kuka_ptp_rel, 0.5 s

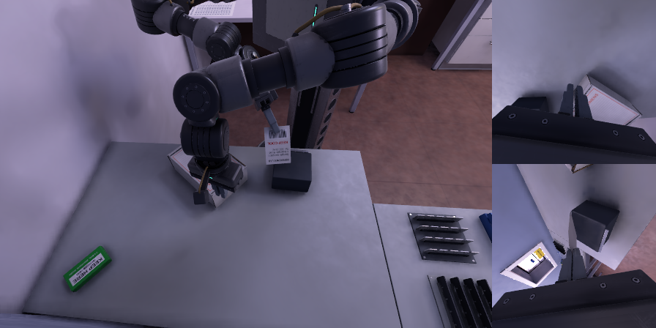R joints 94 5 -102 121 -32 -31 44, 390 163 180, 18 76 -62, -47 -49 -74, 0. L joints 109 13 -121 67 -72 27 -16, 641 200 175, 0 0 -100, 35 -94 0, 5. Torso joints 710. Base. Camera 778 459 701, -37 -43 -82, -70 71 -5

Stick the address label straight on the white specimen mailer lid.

R: PTP_REL {A1 -3.23, A2 13.09, A3 -1.59, A4 -18.15, A5 9.45, A6 39.48, A7 -32.58}
R: GRIP(0.1)
L: PTP_REL {A1 0.09, A2 -0.38, A3 -0.74, A4 -0.31, A5 0.54, A6 0.53, A7 0.11}
L: GRIP(7.6)
